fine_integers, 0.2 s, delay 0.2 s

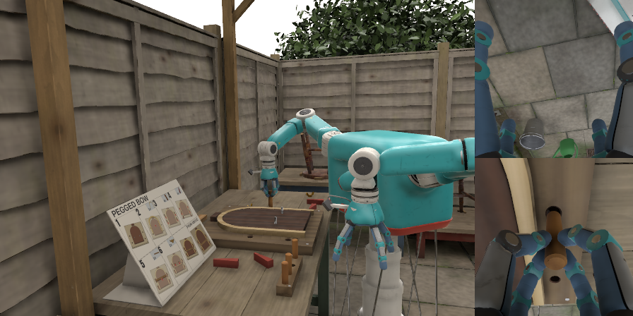R 266 -471 111, -4 0 -100, -98 -19 4, 13, tips 0 -13 123, 14 0 122, 0 14 122, -12 0 121. L 350 405 186, 0 0 -100, 0 -100 0, 126, tips 0 73 123, 73 0 123, 0 -73 123, -73 0 123. Base. Camera 852 1161 557, -25 -95 -15, -96 26 -4
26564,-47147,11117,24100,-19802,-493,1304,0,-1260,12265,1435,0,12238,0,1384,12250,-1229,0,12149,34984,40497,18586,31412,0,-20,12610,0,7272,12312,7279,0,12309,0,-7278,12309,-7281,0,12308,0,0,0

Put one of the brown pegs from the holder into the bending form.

26583,-47118,9533,24092,-19788,-588,0,0,144,11463,-462,-100,11140,100,-660,11003,470,-100,11147,34975,40509,18586,31412,2,-12,12610,0,7273,12311,7279,0,12309,0,-7278,12309,-7281,0,12308,0,-1,3
